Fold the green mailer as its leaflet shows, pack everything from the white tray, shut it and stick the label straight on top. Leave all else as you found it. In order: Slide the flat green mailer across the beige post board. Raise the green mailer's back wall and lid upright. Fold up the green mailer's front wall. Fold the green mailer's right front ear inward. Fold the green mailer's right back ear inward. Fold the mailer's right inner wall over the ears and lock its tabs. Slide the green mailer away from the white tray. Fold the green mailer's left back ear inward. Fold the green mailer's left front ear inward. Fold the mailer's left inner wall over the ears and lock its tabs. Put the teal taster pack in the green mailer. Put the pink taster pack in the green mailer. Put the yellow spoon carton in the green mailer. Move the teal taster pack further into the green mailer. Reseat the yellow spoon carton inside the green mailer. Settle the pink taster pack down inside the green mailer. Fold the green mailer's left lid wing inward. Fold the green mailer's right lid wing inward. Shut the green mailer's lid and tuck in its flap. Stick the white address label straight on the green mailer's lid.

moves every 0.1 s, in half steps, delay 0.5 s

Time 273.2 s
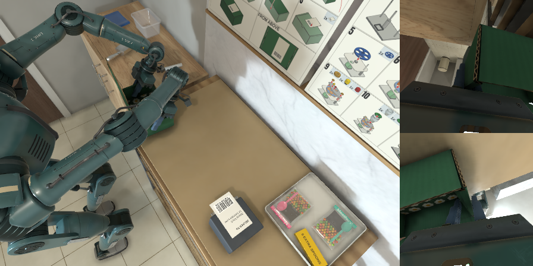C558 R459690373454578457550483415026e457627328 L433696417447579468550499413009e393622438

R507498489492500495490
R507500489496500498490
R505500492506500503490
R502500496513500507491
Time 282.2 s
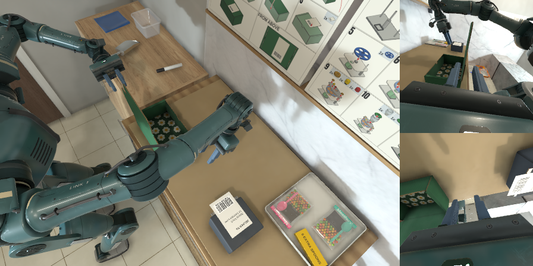C558 R509673334465590476556500417036e474615295 L433659394556507418417504444028e329641451

R485500508 L488500515500502500500 B503488505
R483500508500502500500 L486500514 B503487505
R483500510500502500500 L488500515500502500500 B503486505
R482500512500502500500 L488500515 B503486505
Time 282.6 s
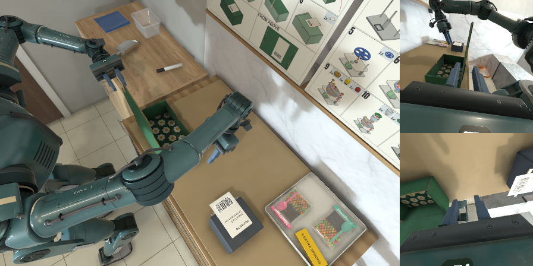C558 R509673334465590476556500417036e477614292 L433659394557507418418504443028e329641447

R482500512500502500500 L486500516500502502500 B504486506
R480500511500502500500 L483500518500504502500 B504485506
R480500511500504500500 L485500518 B504485506
R480500511 L487500518500502500500 B504485506
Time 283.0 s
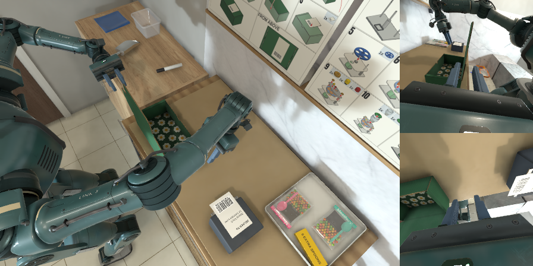C558 R509673334465590476556500417036e481612290 L433659394557507418418504443028e328640442

R478498513500502500500 L485500520500502500500 B504484507
R480500513500502500500 L483500520500504500500 B504483507
R480500511 L483500517 B504483507
R478500512500504500500 L485500518500502500500 B504483506
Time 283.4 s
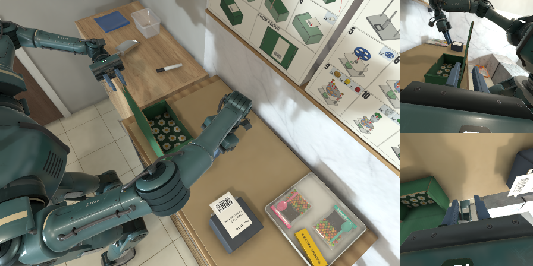C558 R509673334465590476556500417036e486611286 L433659394556507418417503444028e329639436

R477500514 L484500520500502500500 B504483506
R477500512502502500500 L484500520500504500500 B504483507
R477500512502502500500 L482500519 B504483507
R479500512500504500500 L482500519500502500500 B504483507
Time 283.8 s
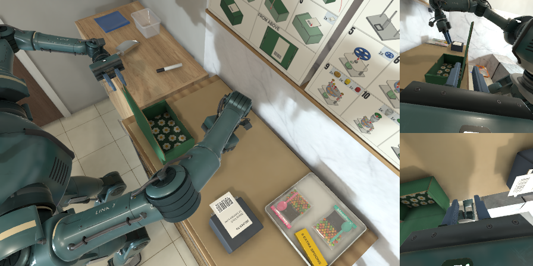C558 R509673334465590476557499418036e491610284 L433659394556507418417503444028e330638430

R479500514 L484500519500502500500 B504484507
R479500514500502502500 L484502519500504500500 B504484507
R477500512500502502500 L484502519 B504484506
R477500512500502500500 L484500519500502500500 B504483506
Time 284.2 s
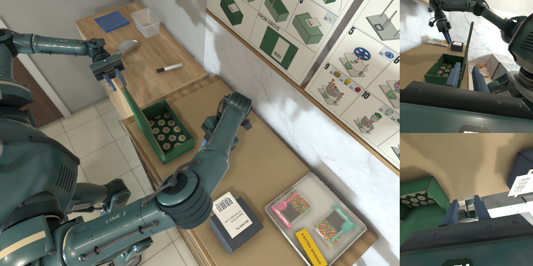C558 R509673334465591476557500418036e496609281 L433659394556507418417503444028e331638423

R479500512500504500500 L484498517500502500500 B504483506
R481500512 L486500517500502500500 B504484506
R481500512500502500500 L486500517500504500500 B504485506
R481500512e492490506 L486500517 B504486506
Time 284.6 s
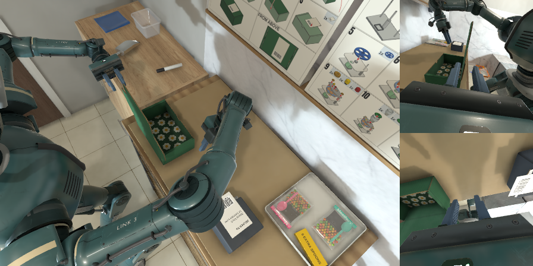C558 R509673335465590476557500418036e501608279 L433659395556507418417503444028e333637416

R481500510500502500500 L486500517500502500500 B504486506
R481500510 L486500517500502500500 B503486506
R483500510500502500500 L488500516 B503487505
R483498510 L488500514500502500500 B503487505
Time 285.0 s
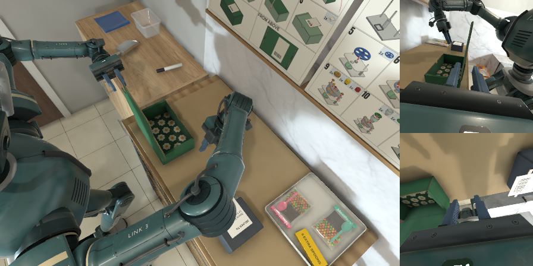C558 R509673334465590476556500417036e506607277 L433659394557507418418504443028e335637410

R485498511500502500500 L488500514 B503488505
R485500509 L489500512500502500500 B503489505
R485500509500502500500 L489500512500502500500 B503489504
R487500509500502500500 L491500512500502500500 B502490504
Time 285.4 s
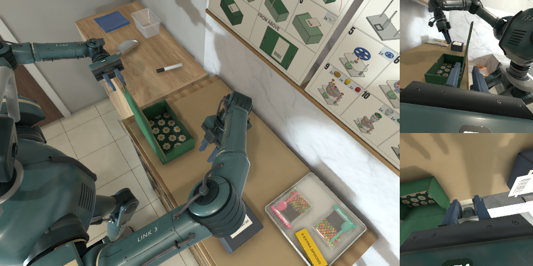C558 R509673334465590476557500418036e510606277 L433659395557507418418504443028e338637405

R490500506 L493500511 B502491503
R488500505500502500500 L492500508500502500500 B502492503
R490500506 L492500508 B502492503
R493500504 L493500509 B502493503
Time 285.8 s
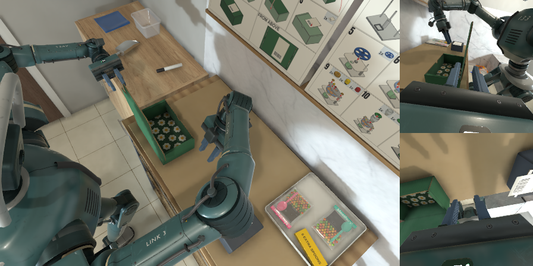C558 R509673335465590475557500418036e514606276 L433659395557507418418504443028e340637400

R493500504 L494500507 B501494502
R493500504500502500500 L496500505 B501496502
R493500502 L496500505 B501496502
L497500503500502500500
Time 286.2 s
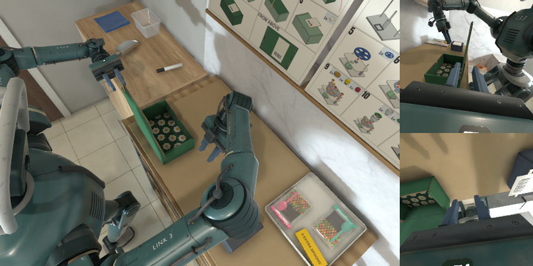C558 R509673335465590476557500418036e516606276 L433659395556507418417504444028e343637397

R499500502 B500498500
L499500502
R498500501
L500500500
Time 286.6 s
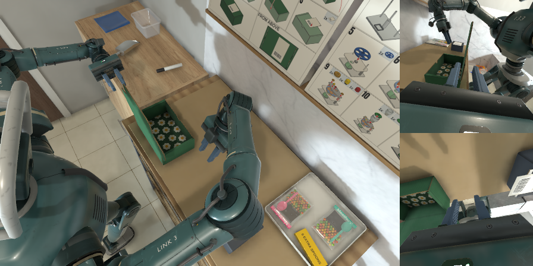C558 R509673335465590476557500418036e518605276 L433659395557507418418504443028e344637395

hold
hold
R541500480507500491505 L517500476
R579500462511500482511 L535500452
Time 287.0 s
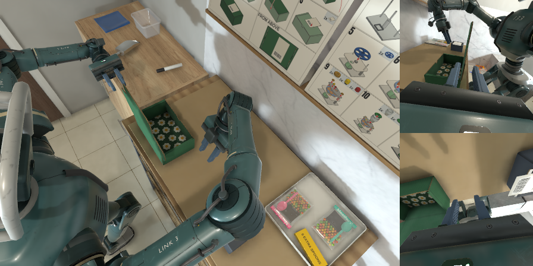C558 R509673334465590476556500417036e519605275 L433659395556507418417504444028e345637395

R597500453514500481500 L542500441
R597500453514500481506 L539500443499500502497
R597500453512500479500e525502434 L539502444
R596500455512500479505 L538500448500500500494
R596500455514500481500 L524500467
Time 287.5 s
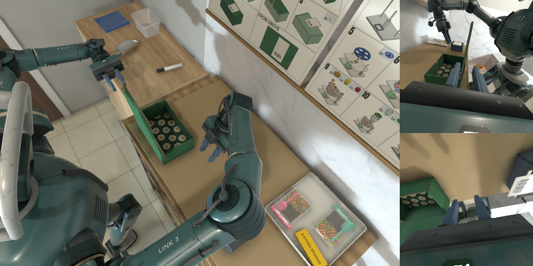C558 R512673333467592477557500418041e519605273 L434659393556507418417504444028e345637395

R596498455514500481506 L507500490500500500480
R596498455514500479500e513512441 L500500500
R596500455512500479505e513520441
R596502455512500479500
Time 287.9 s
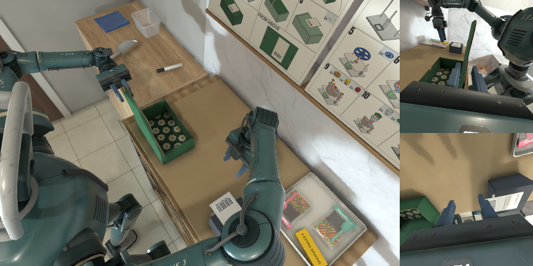C558 R532673323481597487556500417053e525603259 L443659380556507417417503444025e346638395

R596504455514502479506
R594508454514502481500
R594512454514500481506
R594516456512500479500
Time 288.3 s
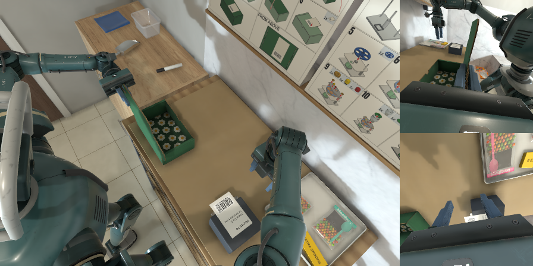C558 R553673313495600497557500418064e528605246 L446659376556507417417503444003e347638396

R594516454512500479505
R592516455512500480500
R594518454514500481505
R594518454514500479500
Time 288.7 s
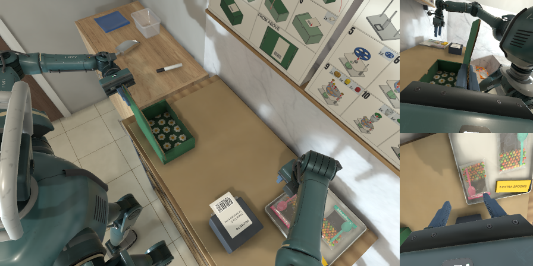C558 R574674304510599507556500417076e530609236 L446659376556507417417503444002e347638396

R587516456512500480500
R553508476508500488500
R519502493
hold
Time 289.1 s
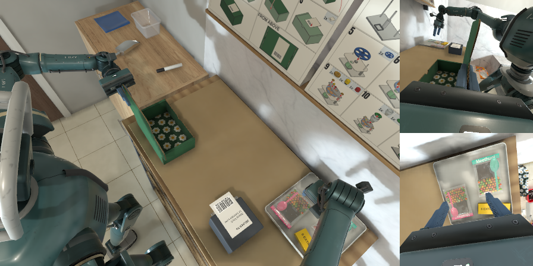C558 R594677294524596517556500417087e531615229 L446659376556507417417503444002e347638396

hold
hold
hold
R501534502
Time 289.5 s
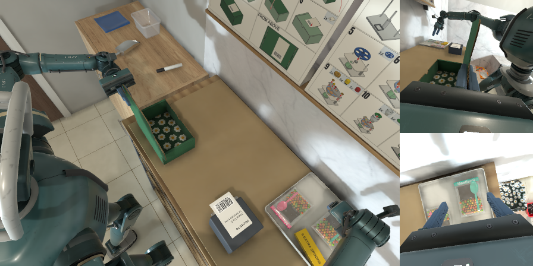C558 R611680286535591524557500418092e532621227 L446659376556507417417503444002e347638396

R505566504500498500500
R508572502e504528516
R504558501e504522514
R500548500e502518509
R500540500
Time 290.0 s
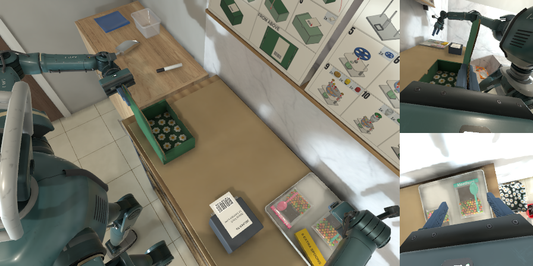C558 R611680286536590525557500418092e532621227 L446659376556507417417503444002e347638396

R502522501
R500508500
hold
R500500500500500500497
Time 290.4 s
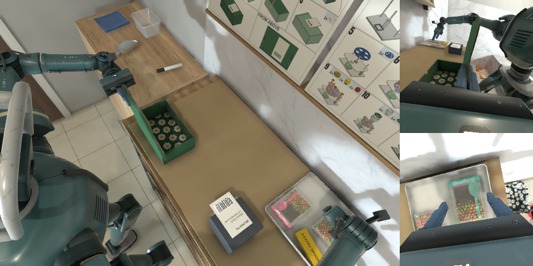C558 R612693286536590525557500418092e533626230 L446659376556507417417503444002e347638396

hold
hold
R500500500500500500479
hold
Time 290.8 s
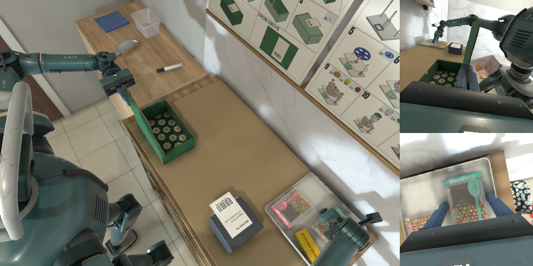C558 R612699286536590525557500418092e533629231 L446659376556507417417503444002e347638396

hold
hold
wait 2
R500500500500500500490
R500498500500500500490
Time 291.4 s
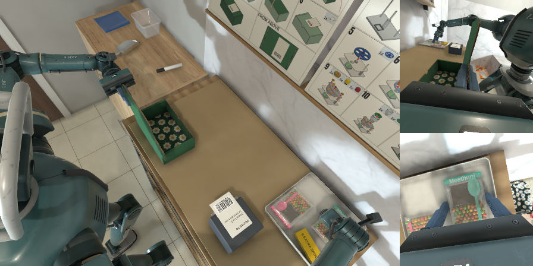C558 R613699286536590525557500418086e533629231 L446659376556507417417503444002e347638396

R500500500500500500494
R500500500
hold
hold
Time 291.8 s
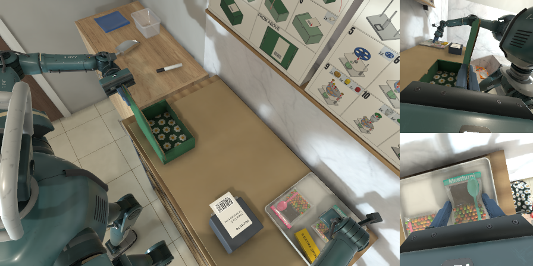C558 R612699286536590525557500418067e533629231 L446659376556507417417503444002e347638396

hold
R500486500
R498470499
R498446501
R493428502
R485418508
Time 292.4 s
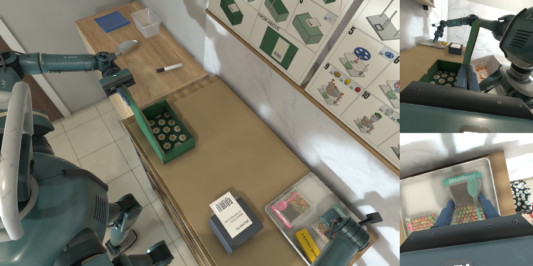C558 R612699286536590525557500418058e533629231 L446659376556507417417503444002e347638396

R480422513
R487454511
R495486503
hold
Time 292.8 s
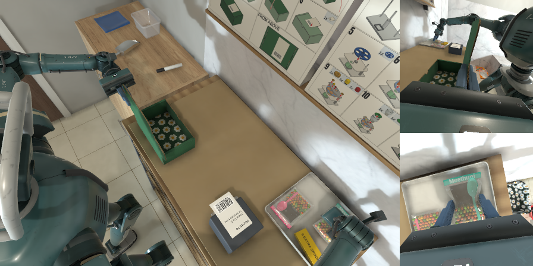C558 R612693286536590525557500418058e533626230 L446659376556507417417503444002e347638396

R500500500
hold
hold
hold
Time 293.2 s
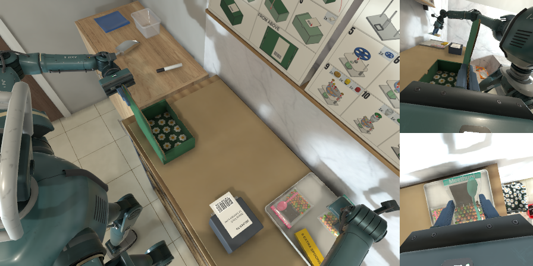C558 R609678288536590525557500418058e532619227 L446659376556507417417503444002e347638396

hold
hold
R470496518500488500500
R465496521500486500500
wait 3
R470496518500488500500
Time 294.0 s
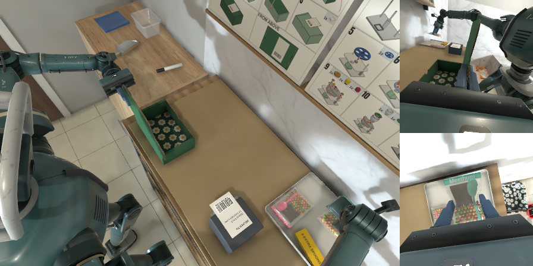C558 R609678288536590525557500418058e531619227 L446659376556507417417503444002e347638396

R440492537500478500500
R429490544500474500500
R427492544501472502500
R420494548501470502500
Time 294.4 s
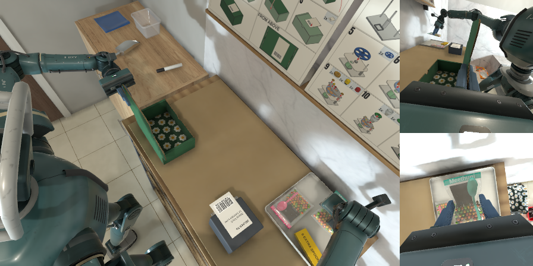C558 R605677291534590527562500422058e531618225 L446659376556507417417503444002e347638396

R412494552499466502500
R407494557499464502500e498488506
R407496557501464502500e499488510
R407498555501466502500
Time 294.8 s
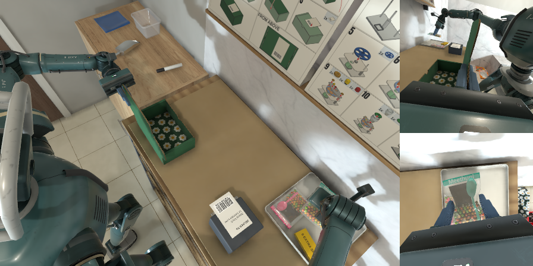C558 R594676297530590531572500430058e530617222 L446659376556507417417503444002e347638396

R406500554499466502500
R405500556499464502500
R406498554501464502500
R406498552501466502500
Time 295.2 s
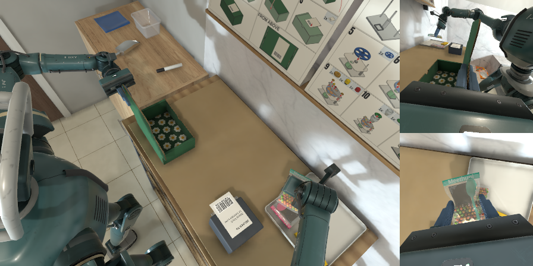C558 R576675308521590538587501450058e530615221 L446659376556507417417503444002e347638396

R406498554499466502500e502490542
R405498556499464502500e502490551
R406498554501464502500e500490550
R408500553501466502500e500496552
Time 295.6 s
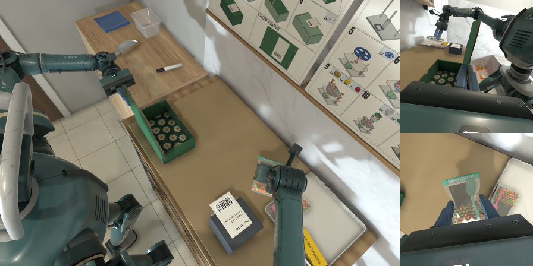C558 R555674320509590542597502474058e530614225 L446659376556507417417503444002e347638396

R406498552502466501500
R406498552502466501500
R406498552501464502500
R406500552499464502500
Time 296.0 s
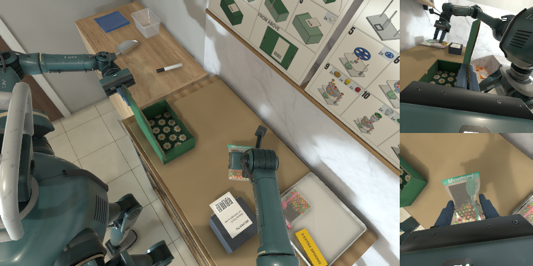C558 R535674332497591542600503500058e531612234 L446659376556507417417503444002e347638396

R406498552499466502500
R408500553499470502500e479500575
R411502556502476501500
R415506559502484501500
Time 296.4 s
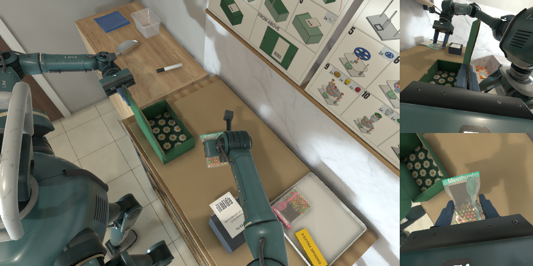C558 R515674343485590541597504526058e530612247 L446659376556507417417503444002e347638396

R418510560
R423518559500498500500
R433528554
R458546532
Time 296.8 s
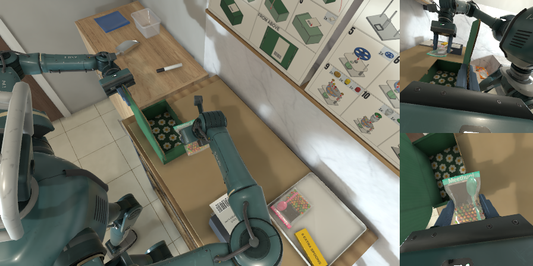C558 R494674354474590535587506549058e527613263 L446659376556507417417503444002e347638396

R481562509
R492570498
R493568496
R497558497e498522508
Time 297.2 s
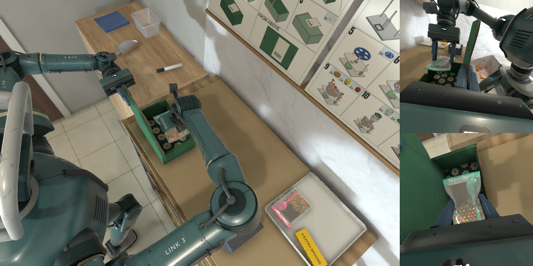C558 R476676367472590533583506556058e519614280 L446659376556507417417503444002e347638396

R499544498
R500524500
hold
hold
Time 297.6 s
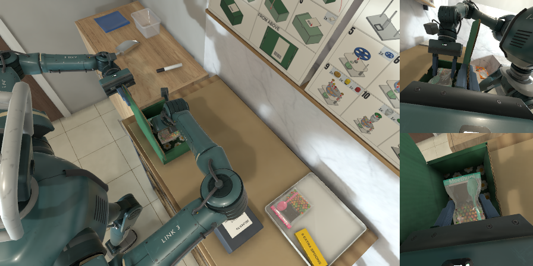C558 R470688371472590533583505556058e516620286 L446659376556507417417503444002e347638396

R501500498
hold
hold
R500498500500500500517
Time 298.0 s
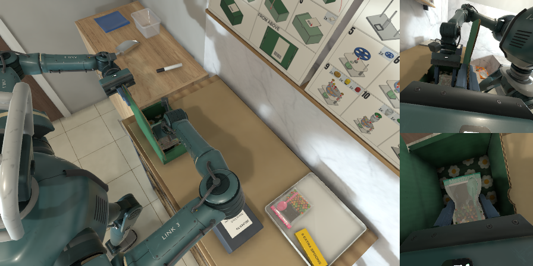C558 R469698371471590534583505556058e515624288 L446659376556507417417503444002e347639396

hold
hold
hold
R502490501
R501460502
